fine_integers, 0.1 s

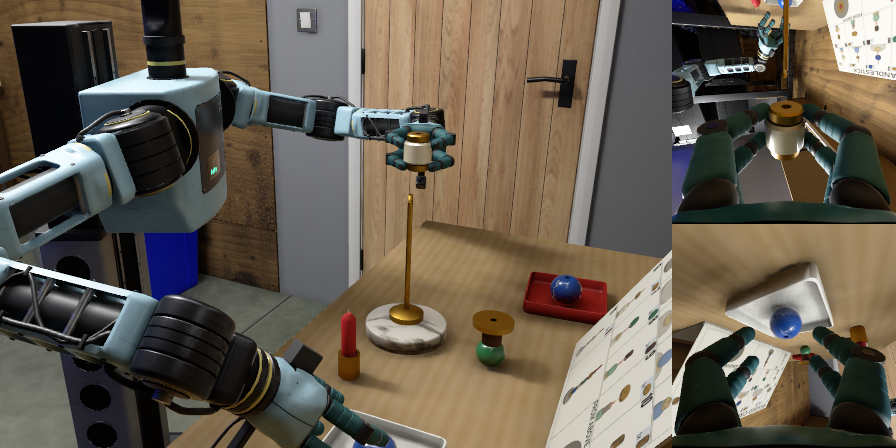R 340 -508 81, 58 40 -71, -57 82 0, 59, tips 19 -38 131, 19 38 131, -19 38 131, -19 -38 131. L 458 -82 267, -21 -98 0, 98 -21 0, 30, tips 19 25 130, 19 -21 130, -19 -26 130, -19 27 130. Base. Camera 339 -1013 495, -1 94 -35, 100 1 -1
33993,-50834,8070,-7085,22650,2958,5914,1904,-3764,13096,1857,3770,13096,-1857,3767,13120,-1857,-3765,13133,45841,-8167,26744,13642,11007,-13663,2959,1857,2475,12951,1857,-2104,12963,-1857,-2584,12999,-1857,2723,13046,0,0,0

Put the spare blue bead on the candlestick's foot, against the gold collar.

34648,-50312,6841,-7087,22653,2957,4901,1904,-3273,13096,1857,3275,13096,-1857,3272,13119,-1857,-3271,13133,45831,-8152,26782,13639,11002,-13663,1494,1856,1632,12754,1857,-602,12467,-1857,-477,12296,-1857,416,12334,3,3,1
